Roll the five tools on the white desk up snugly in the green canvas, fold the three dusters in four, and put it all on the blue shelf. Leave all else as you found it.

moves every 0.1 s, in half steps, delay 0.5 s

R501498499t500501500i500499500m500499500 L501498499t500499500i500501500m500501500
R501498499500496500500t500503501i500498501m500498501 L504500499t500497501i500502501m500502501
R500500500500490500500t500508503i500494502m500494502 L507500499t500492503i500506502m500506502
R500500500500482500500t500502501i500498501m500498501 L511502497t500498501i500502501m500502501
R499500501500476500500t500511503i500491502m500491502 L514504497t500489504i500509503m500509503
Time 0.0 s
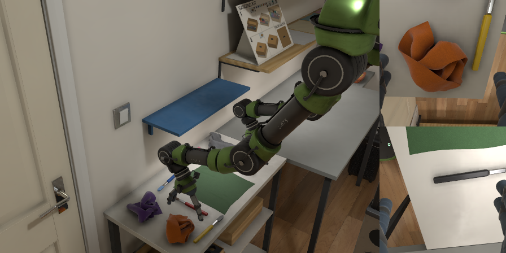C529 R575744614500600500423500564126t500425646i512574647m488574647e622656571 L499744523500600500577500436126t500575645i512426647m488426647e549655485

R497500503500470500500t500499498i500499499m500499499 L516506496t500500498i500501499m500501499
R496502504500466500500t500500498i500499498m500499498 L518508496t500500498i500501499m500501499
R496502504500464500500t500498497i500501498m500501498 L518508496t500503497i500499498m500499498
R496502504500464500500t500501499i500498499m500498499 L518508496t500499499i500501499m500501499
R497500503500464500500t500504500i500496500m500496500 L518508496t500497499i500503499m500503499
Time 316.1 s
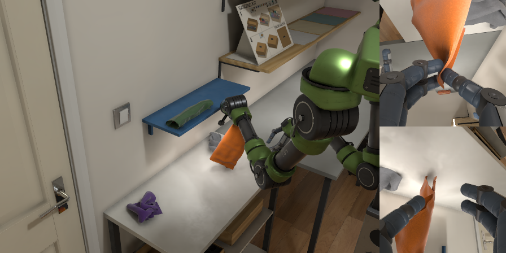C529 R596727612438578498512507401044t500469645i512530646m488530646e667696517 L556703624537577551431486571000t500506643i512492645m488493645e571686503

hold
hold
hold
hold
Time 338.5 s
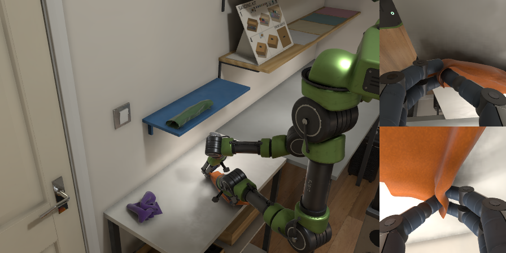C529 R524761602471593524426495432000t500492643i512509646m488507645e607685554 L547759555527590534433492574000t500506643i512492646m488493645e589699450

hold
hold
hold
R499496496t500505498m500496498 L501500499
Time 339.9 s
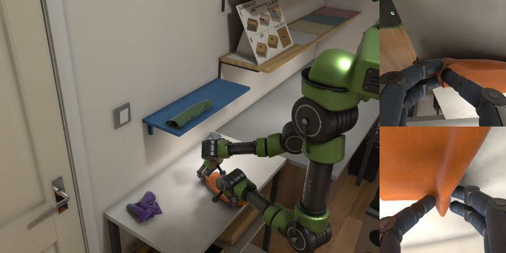C529 R520763599472593524427495432024t500479646i512520647m488520646e602681554 L547759554527590534433492574000t500506643i512492645m488493645e589699450

hold
hold
hold
R510480499
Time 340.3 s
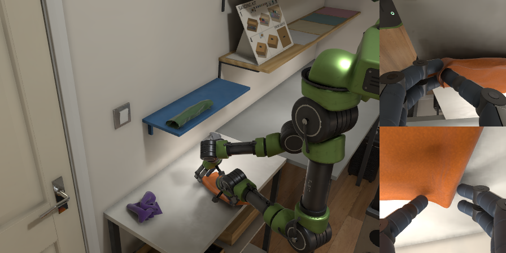C529 R519763598472593524426495432039t500471646i512527647m488527647e601681554 L547759554527590534433492574000t500506643i512492645m488493645e589699450

R520462497
R533448499
R544444499
R552448502499492493500
R561454505499482484500
R568464507500474477500
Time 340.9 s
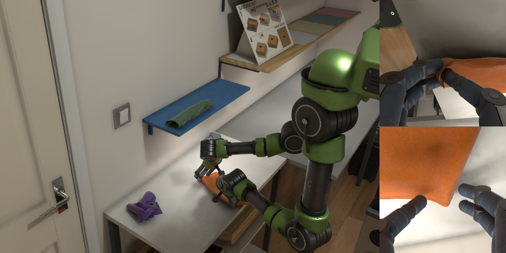C529 R520760598472593524427495432040t500471646i512528647m488528647e603682553 L547759554527590534433492574000t500506643i512492645m488493645e589699450

R573472510500470475500
R579478510499468473500
R580480511499468473500
R583482511500468472500
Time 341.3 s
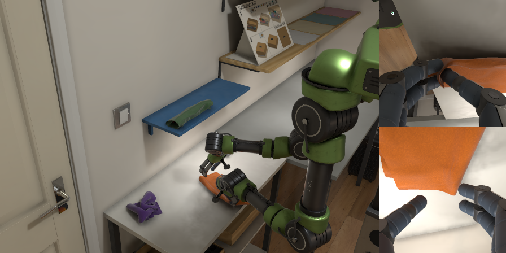C529 R527752598473594523429497430040t500471646i512528647m488528647e612688552 L547759554527590534433492574000t500506643i512492645m488493645e589699450

R583484511500468472500
R580484511500468472500
R579484510499466473500
R579486510499468473500
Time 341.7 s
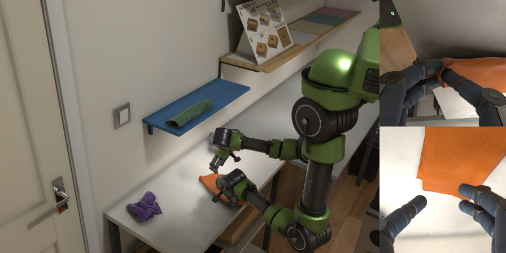C529 R538749600483597519442505419040t500471646i512528647m488528647e621692551 L547759555527590534433492574000t500506643i512492645m488493645e589699450

R579488507500468475500
R576490501503466480500
R572492497504462487500
R571494493506460494500
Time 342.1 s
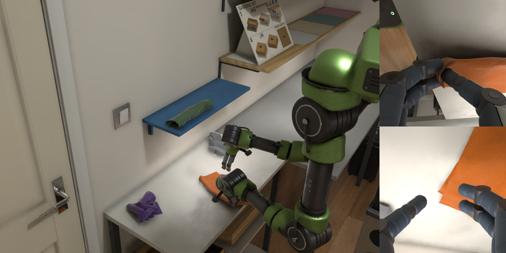C529 R551746602494598517458513410040t500471646i512528647m488528647e629695550 L547759555527590534433492574000t500506643i512492645m488493645e589699450

R568496490506458497500
R567498488507458499500
R564498488507458499500
R562500487507458502500
